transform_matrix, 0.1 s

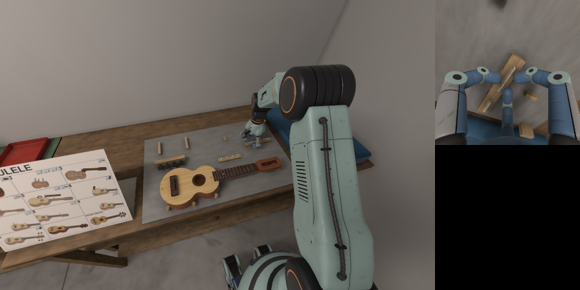R 536 -128 28, 0 0 -100, 100 0 0, 23, tips 0 -20 133, 17 10 133, -17 10 133. Base. Camera 48 190 667, 62 -16 -77, -26 -97 0
matrix: -0.003 1.000 0.004 0.536 1.000 0.003 -0.003 -0.128 -0.003 0.004 -1.000 0.028; gripper: 0.023; thumb: 0.000 -0.020 0.133; index: 0.017 0.010 0.133; middle: -0.017 0.010 0.133
base: 0.000 0.000 0.000

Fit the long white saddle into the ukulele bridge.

gripper: 0.017; thumb: 0.000 -0.015 0.133; index: 0.013 0.008 0.133; middle: -0.013 0.008 0.133
